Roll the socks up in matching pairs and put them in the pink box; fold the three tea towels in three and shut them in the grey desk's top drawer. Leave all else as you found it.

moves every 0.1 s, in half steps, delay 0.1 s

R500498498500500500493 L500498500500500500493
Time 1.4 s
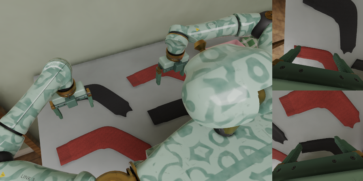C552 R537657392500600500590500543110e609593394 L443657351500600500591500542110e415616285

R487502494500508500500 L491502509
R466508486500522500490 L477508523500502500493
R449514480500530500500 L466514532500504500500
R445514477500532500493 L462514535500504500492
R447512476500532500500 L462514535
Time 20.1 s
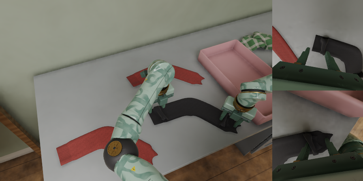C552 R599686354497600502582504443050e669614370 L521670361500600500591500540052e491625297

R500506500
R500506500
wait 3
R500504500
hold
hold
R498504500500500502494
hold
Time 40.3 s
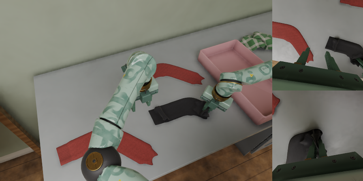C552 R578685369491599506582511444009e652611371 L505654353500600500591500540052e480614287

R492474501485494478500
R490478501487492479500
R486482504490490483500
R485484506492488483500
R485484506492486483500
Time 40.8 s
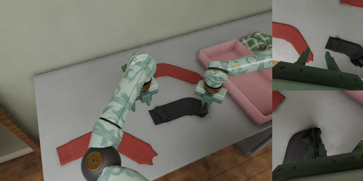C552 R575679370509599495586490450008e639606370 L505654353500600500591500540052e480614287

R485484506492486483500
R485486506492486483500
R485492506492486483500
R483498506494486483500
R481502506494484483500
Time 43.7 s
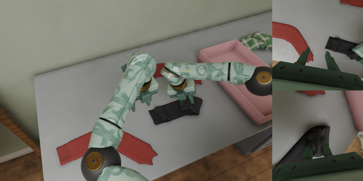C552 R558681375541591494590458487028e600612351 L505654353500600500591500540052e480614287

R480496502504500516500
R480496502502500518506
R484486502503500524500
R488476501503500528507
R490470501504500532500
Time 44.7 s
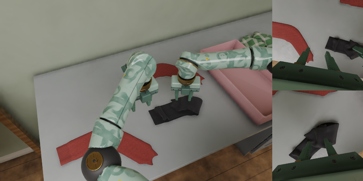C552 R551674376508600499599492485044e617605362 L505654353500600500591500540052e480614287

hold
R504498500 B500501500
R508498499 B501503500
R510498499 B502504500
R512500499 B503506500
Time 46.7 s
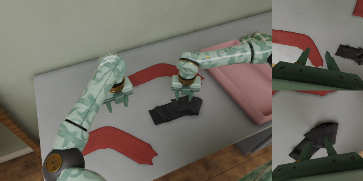C552 R552674376508600499599491485044e618602369 L482654352500600500592500540052e459614286

R528500501 B506513500
R526500501 B505512500
R524498499 B504511500
R522498499 B504510500
R518498500 B503508500
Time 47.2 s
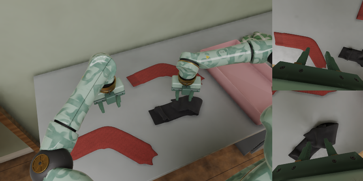C552 R552674376508600499599492485044e617602369 L475654352500600500592500540052e451614286

R514498500 B503506500
R512498499 B502505500
hold
B501502500
R502498500
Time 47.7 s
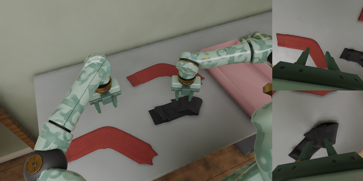C552 R551674376509600499599491485044e617601369 L472654352500600500591500540052e448614286

R502500500
hold
hold
hold
hold
R504508500500506496500
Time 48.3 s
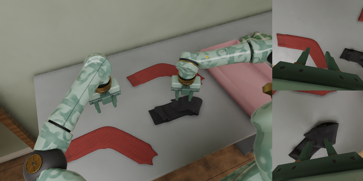C552 R551674376509600499599491485044e617601369 L472654352500600500592500540052e448614286

R508518499499512490500
R510524499499514488500
R510524499499514488500
R508520497
R504516498
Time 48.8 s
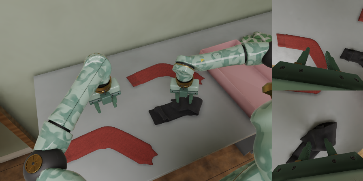C552 R554680376517598496595483475044e613604369 L472654352500600500592500540052e448614286

R500514498500500500500
R500512500
R500508500
hold
hold
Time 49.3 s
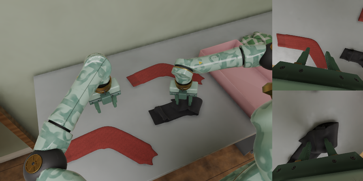C552 R553683376517598496595483475044e613605369 L472654352500600500592500540052e448614286

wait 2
R502500498500500502500
R500504498
R500506498500500502500
R500504498500500502500
hold
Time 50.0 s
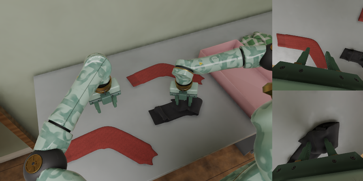C552 R553684376516599496595484475044e613606369 L472654352500600500592500540052e448614286

R500500500500500502500
hold
hold
R502500498500500500494
R504500498500500498500
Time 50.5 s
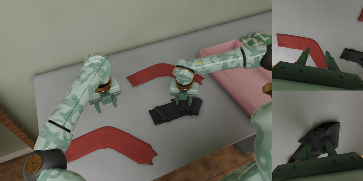C552 R553684376515599496596485475042e614607370 L472654352500600500592500540052e448614286

R506500497497500494490
R508500499497500492500
R508500499499500494495
R508500497499500494500
R508500497499500494493
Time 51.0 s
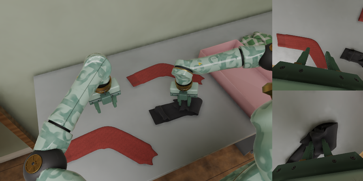C552 R555684376519598495595480475027e613606369 L472654352500600500592500540052e448614286

R506500497497500492500
R506500497497500494493
R506500497499500494500
R506500497499500494495
R504500498499500494500
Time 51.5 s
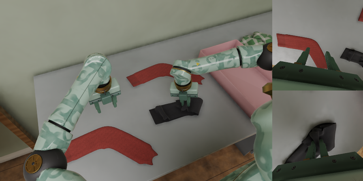C552 R556684375525597493593474476009e610605369 L472654352500600500592500540052e448614286

R506500499499500494495
R506500499499500494495
R504500500497500494500
hold
hold
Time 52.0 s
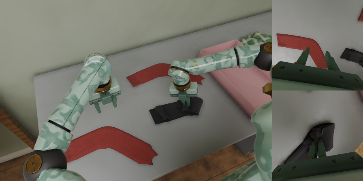C552 R557684375530595492592469476006e608605369 L472654352500600500592500540052e448614286

hold
hold
R502500498
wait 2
R506490497503500510500
R510480497506500517500
R512472497507500523500
R511472495507502523500
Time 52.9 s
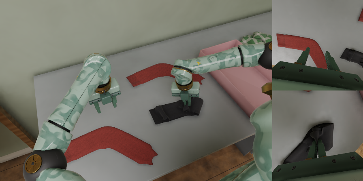C552 R558682375524597494594475476006e613604369 L472654352500600500592500540052e448614286

R513474494507502521500
R516478496504500520500
R518478496504500520500
R517478494504500518500
R511484495
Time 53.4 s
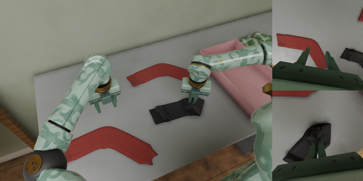C552 R562676374505600499597495475006e629602369 L472654352500600500592500540052e448614286

R504494498500500504500
hold
hold
hold
hold
hold
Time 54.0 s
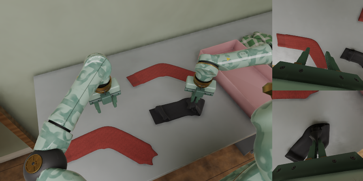C552 R563674374500600500597500474006e634602368 L472654352500600500592500540052e448614286

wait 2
R502500500497500492500
R500500500496500482500
R500500500495500476500
R500498498495500476500
R500498498493500479500
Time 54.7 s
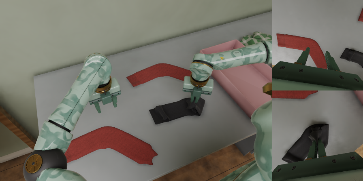C552 R563675374513599497596487475006e625600369 L472654352500600500592500540052e448614286

R500498500493500479500
R500500500493500477500
R498498500495500476500
R498498498495498478500
R500498498495498478500
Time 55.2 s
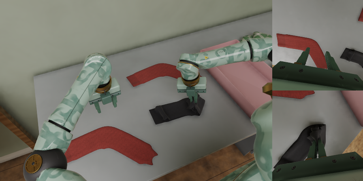C552 R563674374532594491591467476006e612598369 L472654352500600500592500540052e448614286

R498502500495500478500
R496506502495500476500
R494508501495500476500
R494508501495500478500
R496508500495500478500
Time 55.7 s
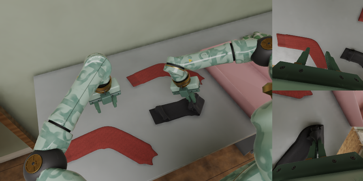C552 R562676374550586487583448478006e597599366 L472654352500600500592500540052e448614286

R496510500495500478500
R492512503496500480500
R488514503496500482500
R488516503496500482500
R488514501496498484500
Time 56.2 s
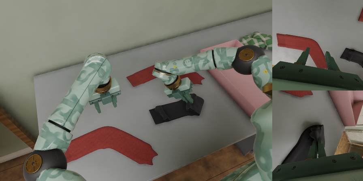C552 R560679375563576483573435481005e586604362 L472654352500600500592500540052e448614286

R492508501499498490500
R496502500
R500500500500500500500
hold
hold
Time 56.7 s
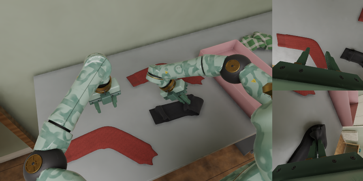C552 R558681375568571482569429483005e579608358 L472654352500600500592500540052e448614286

R504496498500500500510
R506494497500500500516
R508492497e513498508
R506492497
R492488501
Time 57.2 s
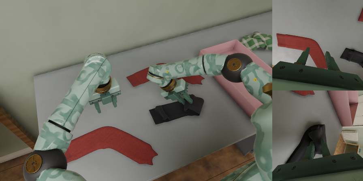C552 R559680375568571482569429483021e581607359 L472654352500600500592500540052e448614286

R478484505
R470482506
R472484505500500502506
R484486504503500512500
R498488500507500521505
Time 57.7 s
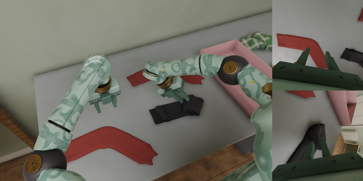C552 R554677376568571482569430483028e575608356 L472654352500600500591500540052e448614286

R506488499508500529500
R504488498508500529505
R502486498508502529500
R502488498506502530506
R504486500506500532500
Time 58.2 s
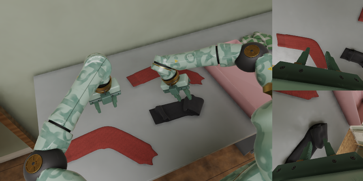C552 R554674376550585487583448479038e591600364 L472654352500600500592500540052e448614286

R506488497508500529500
R514494496508502529500
R522502495508502529500
R528506495507502527500
R528506495507502527500
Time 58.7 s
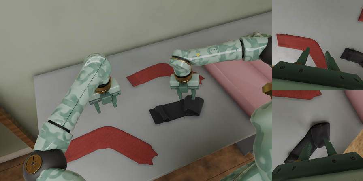C552 R557672376523597494594476475044e616599369 L472654352500600500592500540052e448614286

R528504495505502528500
R528504495505502528500
R528504495507502527500
R528504495507502527500
R528502497508502529500
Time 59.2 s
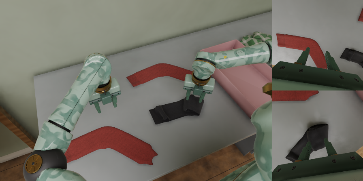C552 R563673375501600500596499473044e634603368 L472654352500600500592500540052e448614286

R526502497507502527500
R518502496
R506500497501500506500
hold
hold
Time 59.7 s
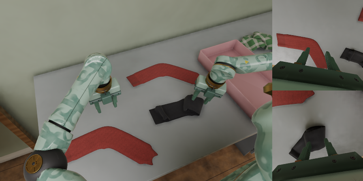C552 R568674374483598505594518472044e649607364 L472654352500600500591500540052e448614286

R504512498502500504500
R507526495503500508500
R509534495503500512500
R507532495503500512500
R504526498
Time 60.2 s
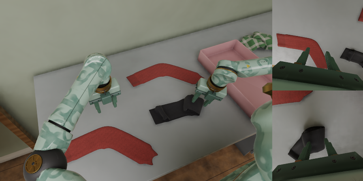C552 R570679374477597507593524472044e653611363 L472654352500600500592500540052e448614286

R502520498
R500516498
R500514498
hold
R502504500
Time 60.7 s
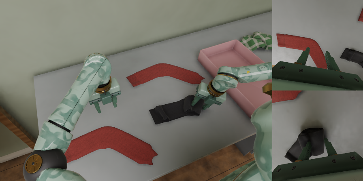C552 R570684374476597507593525472044e653613363 L472654352500600500592500540052e448614286

hold
hold
R498500498502500504496
R496500499503500508492
R494500501503500508500
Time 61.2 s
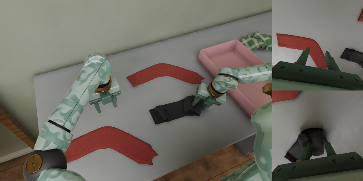C552 R569685374473596508592528473036e654614362 L472654352500600500592500540052e448614286

R494498501501500508494
R494498501500500504500
R494498501500500500494
R492498503500500496500
R494498501500500496494
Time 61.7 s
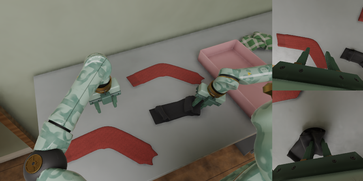C552 R568684374471595509591530473024e654614362 L472654352500600500592500540052e448614286

R494496501500500500500
R494496501503500506494
R494498501503500508500
R494500501503500508500
R496500500501500506500
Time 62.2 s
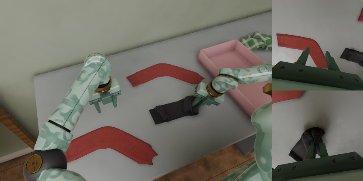C552 R566684375468594510590534473013e654615362 L472654352500600500592500540052e448614286

hold
hold
R500500500500500500496
hold
R500500498500500500497
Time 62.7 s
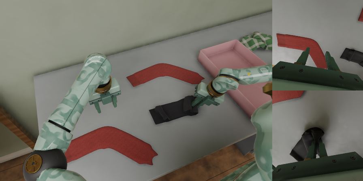C552 R566684375466594510590535473010e655615362 L472654352500600500592500540052e448614286

hold
hold
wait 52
R500494500499498492500
R498488500496496482500
R496484499493496477500
